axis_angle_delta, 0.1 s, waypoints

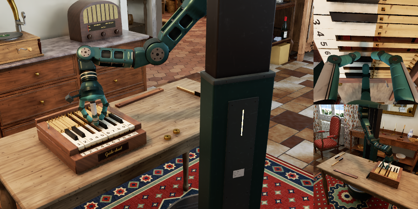R 82 483 103, 4 -5 -100, 100 -8 5, 30, tips 0 -24 152, 20 12 152, -20 12 152. Base. Camera -1139 588 680, 88 -25 -40, -29 -96 -3

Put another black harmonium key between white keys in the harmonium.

position: 0.2 -0.1 1.1; rotation: -0.05 -0.02 1.00 0.5; gripper: 3.1; thumb: 0.0 0.0 0.0; index: 0.0 0.0 0.0; middle: 0.0 0.0 0.0
base: 0.1 0.0 0.0
